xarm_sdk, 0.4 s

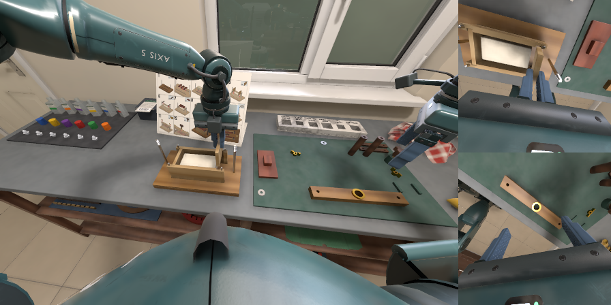R 329 -431 225, 0 0 -100, 65 -76 0, 97. L 453 -3 166, 3 -1 -100, -19 -98 0, 9. Base. Camera 109 -6 481, 69 -6 -72, -8 -100 0
right.set_servo_cartesian([329.0, -431.1, 225.0, -179.9, -0.3, 40.4])
right.set_gripper_position(746)
left.set_servo_cartesian([453.2, -2.8, 166.5, 179.9, -2.0, -11.0])
left.set_gripper_position(68)
base.move(0.0, 0.0, 0.0)

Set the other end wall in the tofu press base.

right.set_servo_cartesian([329.1, -431.3, 224.9, -179.9, -0.3, 40.4])
left.set_servo_cartesian([456.7, -4.0, 161.1, 179.9, 2.5, -11.0])
left.set_gripper_position(0)
